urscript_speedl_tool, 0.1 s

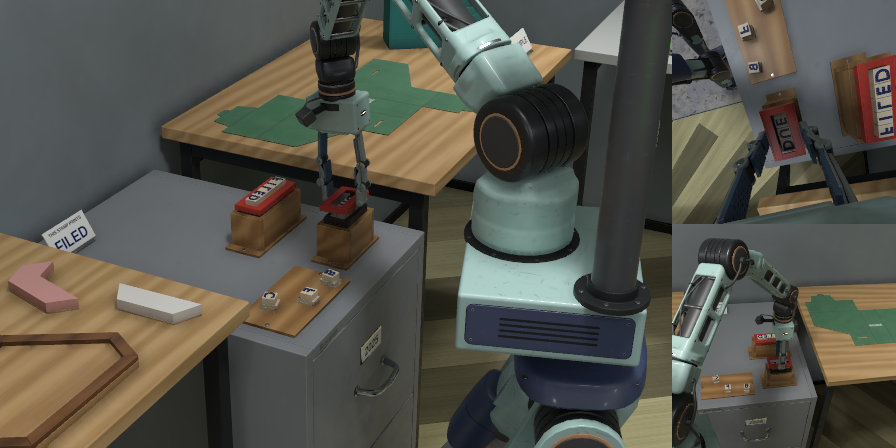R 16 863 1798, 7 100 -3, -89 8 45, 52. Base. Camera 1694, 0 46 89, 100 0 0

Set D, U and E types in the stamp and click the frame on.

speedl(in_tool([-0.006, 0.009, 0.023, 0.15, 0.00, 0.00]), a=5)
rq_move(174)
set_base([0.000, 0.000, 0.00])
